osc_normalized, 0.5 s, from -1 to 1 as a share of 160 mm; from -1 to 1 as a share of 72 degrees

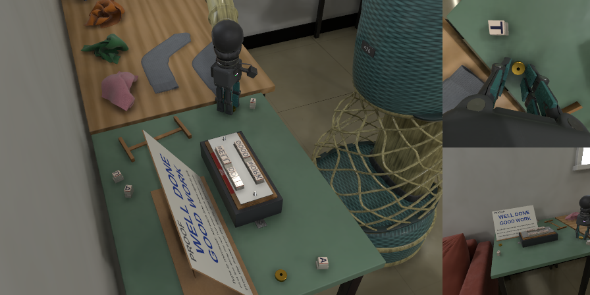R 617 -76 19, 0 0 -100, 76 66 1, 31. Camera 973 863 822, -24 -67 -70, -94 35 -2

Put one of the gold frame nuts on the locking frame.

[0.001, -0.002, -0.003, 0.000, 0.000, 0.000, 1.00]
